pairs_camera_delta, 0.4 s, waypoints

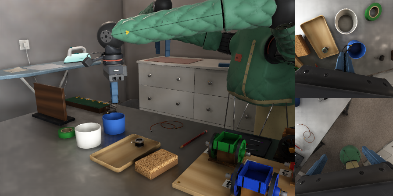R 71 -215 1179, 2 96 28, -32 -26 91, 110. L -112 3 846, 1 96 28, -32 -26 91, 3. Camera 381, -2 -96 -28

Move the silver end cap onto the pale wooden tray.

R: position x=+0 y=+0 z=+0 rotation rx=-0.1 ry=+0.0 rz=+0.0 | L: position x=+24 y=+41 z=-83 rotation rx=-0.1 ry=+0.0 rz=+0.0 grip=-3
